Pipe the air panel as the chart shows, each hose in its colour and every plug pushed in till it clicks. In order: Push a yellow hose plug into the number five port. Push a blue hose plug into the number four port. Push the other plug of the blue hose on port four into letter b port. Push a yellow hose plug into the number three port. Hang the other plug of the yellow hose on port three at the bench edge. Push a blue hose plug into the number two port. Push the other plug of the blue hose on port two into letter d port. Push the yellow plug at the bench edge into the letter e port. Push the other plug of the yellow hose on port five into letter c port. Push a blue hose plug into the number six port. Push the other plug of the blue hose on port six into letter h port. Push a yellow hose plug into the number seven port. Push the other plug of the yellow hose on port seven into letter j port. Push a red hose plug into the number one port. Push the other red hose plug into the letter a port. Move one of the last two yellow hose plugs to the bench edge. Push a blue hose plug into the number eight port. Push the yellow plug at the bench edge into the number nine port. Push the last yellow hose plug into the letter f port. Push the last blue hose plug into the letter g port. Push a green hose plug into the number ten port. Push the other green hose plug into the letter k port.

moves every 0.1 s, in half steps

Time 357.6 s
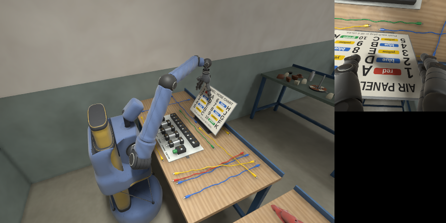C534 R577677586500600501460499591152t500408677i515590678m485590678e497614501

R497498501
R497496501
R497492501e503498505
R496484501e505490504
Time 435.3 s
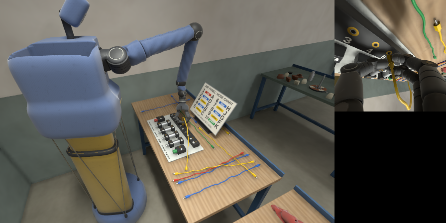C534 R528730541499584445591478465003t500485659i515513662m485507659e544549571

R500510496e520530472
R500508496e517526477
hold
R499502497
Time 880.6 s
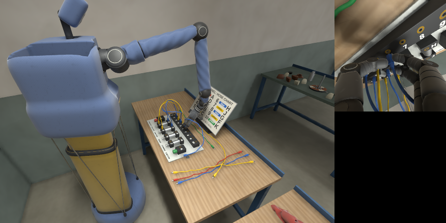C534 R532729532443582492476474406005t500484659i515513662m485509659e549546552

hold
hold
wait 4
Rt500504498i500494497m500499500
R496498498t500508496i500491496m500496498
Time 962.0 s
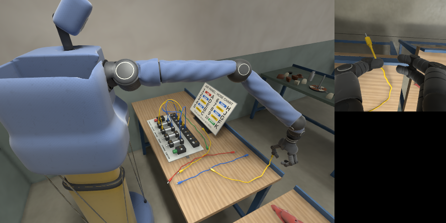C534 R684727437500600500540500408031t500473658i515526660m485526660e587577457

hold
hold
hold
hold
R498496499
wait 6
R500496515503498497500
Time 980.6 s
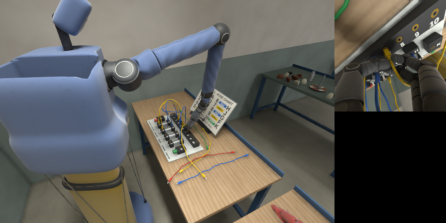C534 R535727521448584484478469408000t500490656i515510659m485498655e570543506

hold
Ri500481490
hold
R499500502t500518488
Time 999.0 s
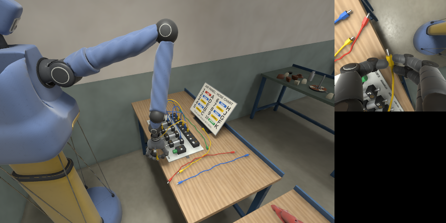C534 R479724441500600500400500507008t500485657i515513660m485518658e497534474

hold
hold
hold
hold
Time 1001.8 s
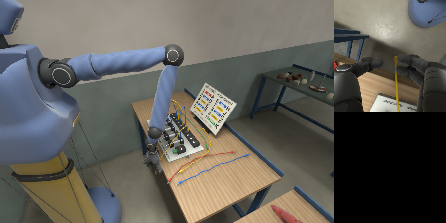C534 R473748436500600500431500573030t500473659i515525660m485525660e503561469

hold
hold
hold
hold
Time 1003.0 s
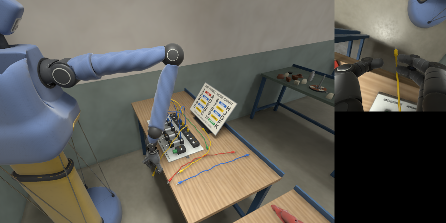C534 R473746436500600500431500573031t500473659i515526660m485525660e503559469

R491460522
R491462535
R494470545
R497482547
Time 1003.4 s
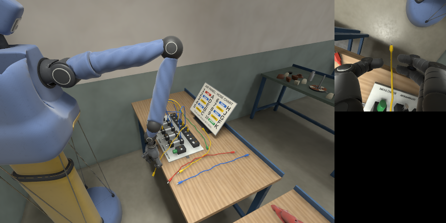C534 R472739442501600500432501573031t500473659i515526660m485525660e502550470

R499492537
R499496522
hold
hold
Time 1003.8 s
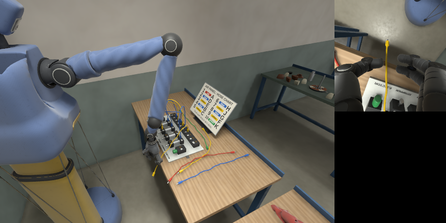C534 R472739448500600500432501573031t500473659i515526660m485525660e501548470

R498498499
hold
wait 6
R496498498
hold
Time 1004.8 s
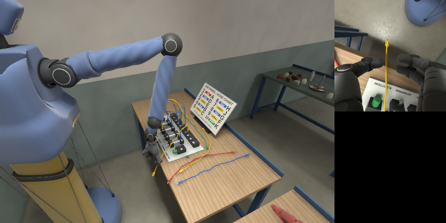C534 R472739448500600500431500573031t500473659i515526660m485525660e501548470

hold
hold
R487500484502500501500
R477506468
R466520453506504501500
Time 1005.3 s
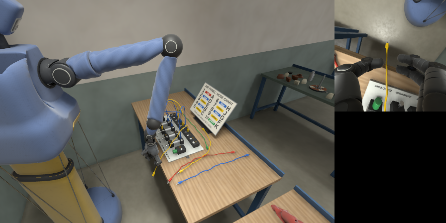C534 R470739445500600500432500573031t500473659i515526660m485525660e502550470

R463536445512506503500
R464556447515506504500
R474568459515506504500
R490576478516506503500
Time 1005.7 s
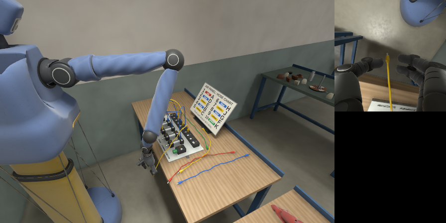C534 R464748436497600508434492575031t500473659i515526660m485525660e504570468

R502576494514506502500
R511560509508504501500
R515538515
R512516514
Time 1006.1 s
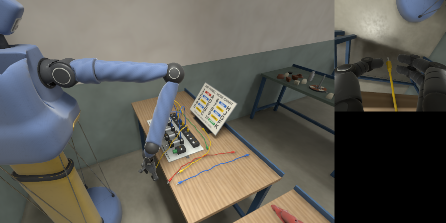C534 R465763436496599516437485576031t500473659i515526660m485525660e504584466

R504504506
hold
hold
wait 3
R499498502
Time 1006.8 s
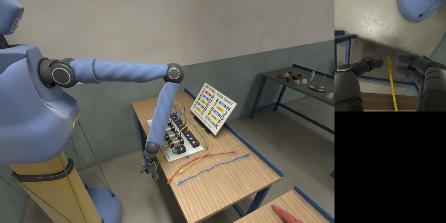C534 R466764437496599516437485576031t500473659i515526660m485525660e504584466

hold
hold
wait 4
R504506506
R512514512499502502500
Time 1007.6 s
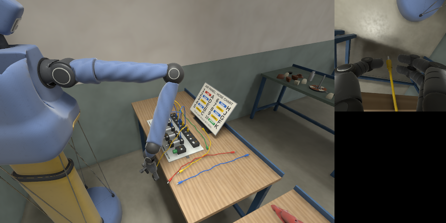C534 R466764437496599516437485576031t500473659i515526660m485525660e504584466

R517518516498504504500
R519516517497504503500
R514512513
R511506511
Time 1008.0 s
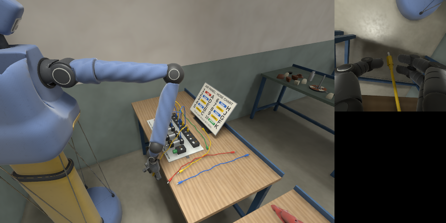C534 R470768441495599515439485578031t500473659i515526660m485525660e504584466

hold
hold
R498498499
hold
Rt500507500i500496500m500496500
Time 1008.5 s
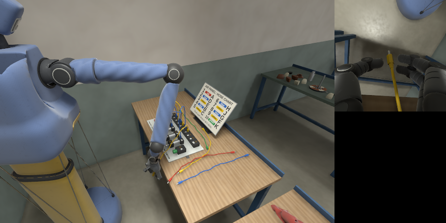C534 R471769442495599514439485578030t500473659i515526660m485525660e504584467

Rt500508500i500495500m500495500
Ri500495500m500495500
Ri500495500m500495500
Rt500502500i500495500m500495500
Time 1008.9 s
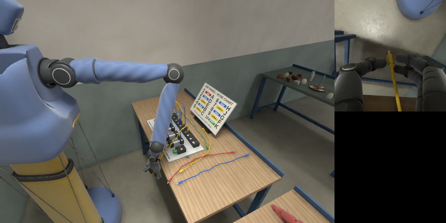C534 R471769442495599514439485578016t500480659i515520660m485519660e504584467

Ri500495500m500495500
Rt500503500i500495500m500495500
Rt500504500i500495500m500495500
Rt500504500m500497500
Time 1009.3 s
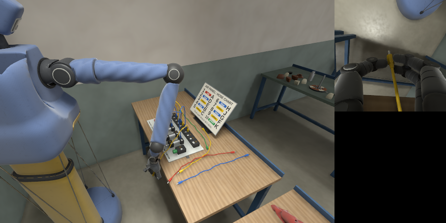C534 R471769442495599514439485578008t500484659i515514660m485513660e504584467

Rt500502497i500497498m500497498
Rt500509493i500491495m500492495
Rt500515489i500486491m500488492
Rt500513492i500488493m500491495
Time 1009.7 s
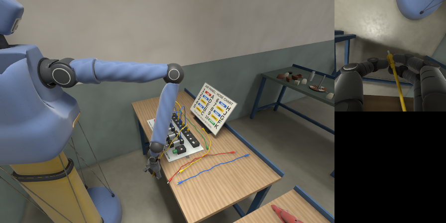C534 R471769442495599514439485578001t500486657i515515660m485504654e504584467

Rt500513493i500486493m500495498
Rt500509495i500488495m500500502
Rt500505497i500490496m500504503
Rt500502499i500493497m500506504
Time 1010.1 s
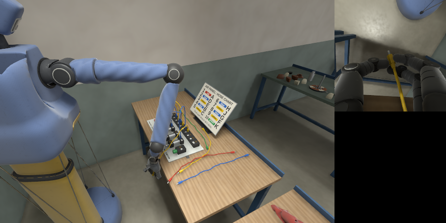C534 R471769442495599514439485578000t500487658i515515660m485504656e504584467

Rt500501500i500494498
Rt500500499i500495498m500504502
Rt500500499
Rt500500499i500496498m500502501
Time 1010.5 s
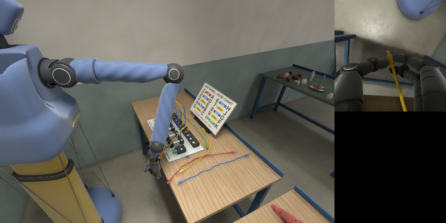C534 R471769442495599514439485578004t500485658i515514660m485509658e504584467

Rt500501500
Rt500503499i500495498m500499500
Rt500504498i500494497
hold
hold
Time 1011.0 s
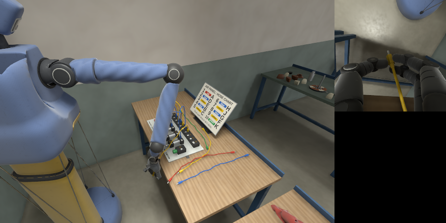C534 R471769442495599514439485578004t500485658i515514660m485508659e504584467

R496482498t500504499
R496462500
R496438500502502496500t500503499
R494422499502504494500
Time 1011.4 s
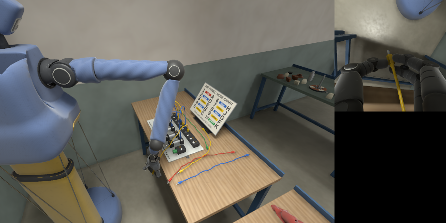C534 R471764442495599514439485578003t500485659i515514660m485508659e505578467

R494402499504506491500t500502499i500495497
R494390504507508490500i500495498m500501501
R498384510507508488500t500501500e491412501
R504384515510510487500i500496498
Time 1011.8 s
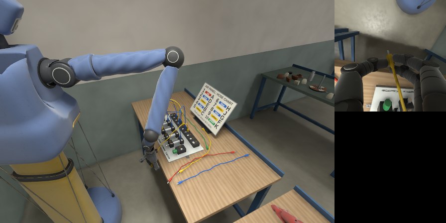C534 R470741442504598517443488581004t500485659i515514660m485509659e503561468

R512390527510510487500m500501500
R519398536511510485500
R533412555511512485500i500497498m500501500
R542428570511512485500
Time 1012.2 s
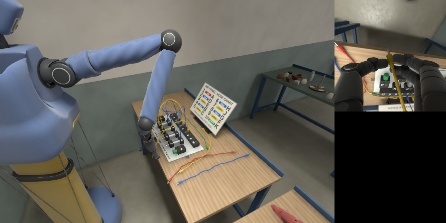C534 R475720450515596523448488585005t500484659i515514660m485509659e500542470

R551450583511510485500
R555468591513510486500t500502499i500496498
R560482593513510486500m500499500
R562490594513510486500
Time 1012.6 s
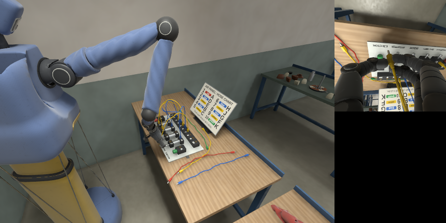C534 R487712469527592529453486587005t500484659i515514660m485510659e496530470

R560504593510508487500i500495498
R557518590509508489500
R547532574506506492500i500496498
R534540554505504493500
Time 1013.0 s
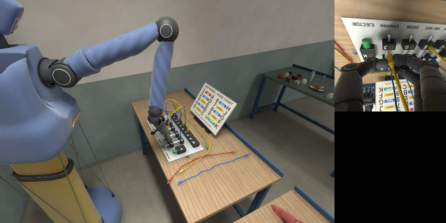C534 R499716487535588533457484589004t500484659i515513661m485509659e497532469

R518540529m500501500
R507532514t500501499
R499518502i500497498
hold
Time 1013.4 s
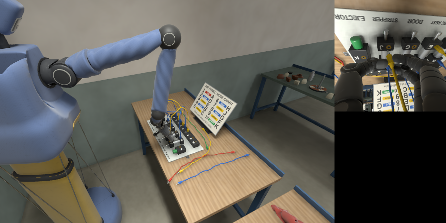C534 R502723492536587533457484589005t500484659i515513661m485510659e499539469

Rt500503499i500496498m500499500
Ri500495497m500499499
Rt500504498
hold
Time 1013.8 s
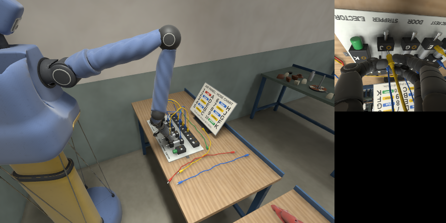C534 R502723491537587533457484589004t500485659i515513660m485509659e499539469

Rt500503499
R497496497
hold
hold
hold
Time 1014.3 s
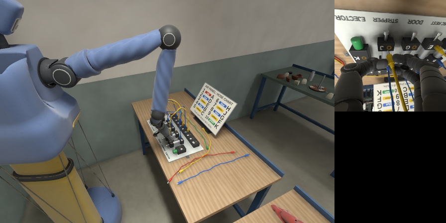C534 R502723491537587533457484589004t500485659i515514660m485509658e499539469

hold
hold
Rt500502499
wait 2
R500506500508500497500
R501514503515500496500
R501518503518500494500
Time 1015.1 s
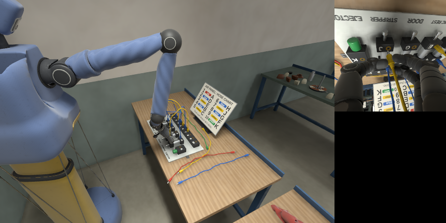C534 R502725492538584539457479588004t500485659i515513660m485509658e500544468

R504514502516500494500
R502508501511500496500
R498502499505500498500
hold
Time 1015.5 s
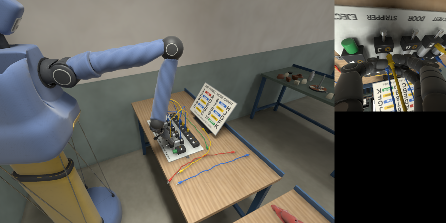C534 R503727492540581544457475587004t500485659i515513660m485509658e502551468

hold
R496498498501500498500
hold
R499498497
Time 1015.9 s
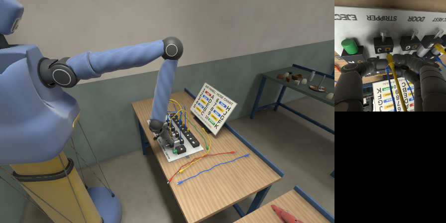C534 R503727492540580544457475586004t500485659i515513660m485509658e502552468

hold
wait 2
R496500498
R494502498503500499500
R496504498
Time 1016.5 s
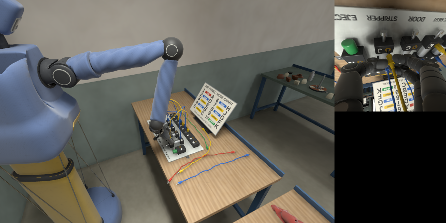C534 R503727492541580544457474586004t500485659i515513660m485509658e502553468

R500504500
R504504502
R502502501
R498502499
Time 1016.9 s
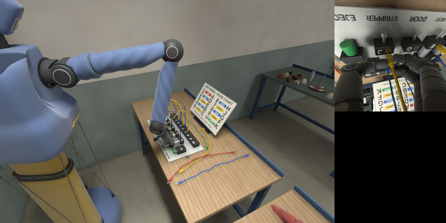C534 R503729492541580545456474586004t500485659i515513660m485509658e503554468

R496502498
R496502498
Ri500494497
hold
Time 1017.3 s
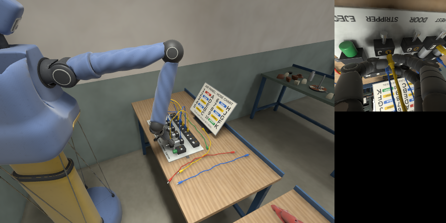C534 R503729493541580545457474586004t500485659i515514660m485509658e503555468

Rt500503499
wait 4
R500498500t500505498i500492495m500498499
Rt500508496i500489494m500495498
Rt500509495i500488493m500494497
